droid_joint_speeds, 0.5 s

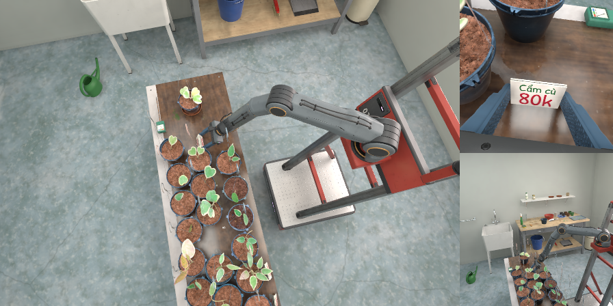R joints 32 78 78 -54 -23 30, 723 -344 27, 66 -4 -75, -6 -100 1, 79. Torso joints 768. Camera 670 248 1543, -6 -30 -95, -98 22 -1

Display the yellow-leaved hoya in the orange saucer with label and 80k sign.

[0.15, -0.17, 0.11, -0.31, -0.02, 0.20, 0.43, 0.000]
